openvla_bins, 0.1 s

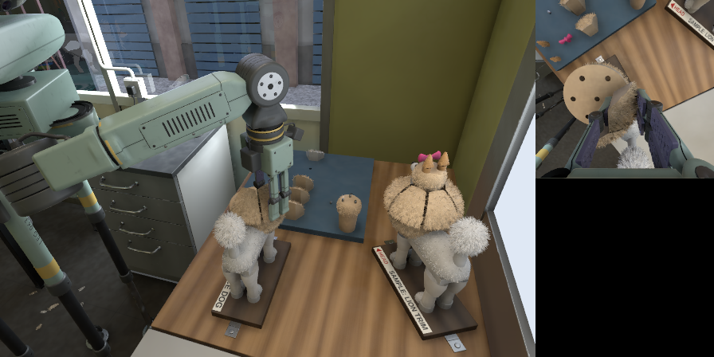R 6 48 663, 6 82 57, 66 40 -64, 34. Base. Camera 631, -7 -82 -57

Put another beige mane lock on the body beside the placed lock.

128 128 128 128 128 128 94 128 128 128
